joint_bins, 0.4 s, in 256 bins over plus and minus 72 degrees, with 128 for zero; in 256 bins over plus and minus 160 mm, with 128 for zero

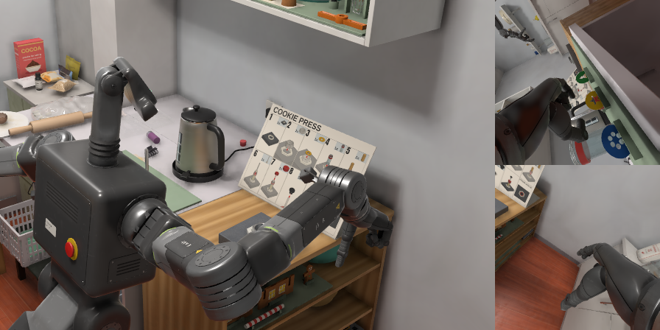R joints 52 118 -28 115 110 -61 11, 368 -467 331, 0 0 -100, 100 0 0, 96, tips 15 -12 123, 23 106 124, 6 106 125, -10 40 66, -21 39 60. L joints 125 128 -136 92 -19 61 -10, 314 528 71, 96 2 -26, -2 100 0, 30, tips 16 -16 107, 16 -78 108, 6 -43 74, -10 -40 66, -21 -39 60. Torso joints 186. Base. Camera -555 -1137 1114, 59 66 -47, 76 -65 4

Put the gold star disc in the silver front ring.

128 128 128 128 128 128 128 255 128 128 128 128 128 128 128 128 128 128 128 128 128 128 128 131 128 124 126 128 128 126 79 128 128 128 128 128 128 128 128 128 128 128 128 128 128 128 128 128 128 128
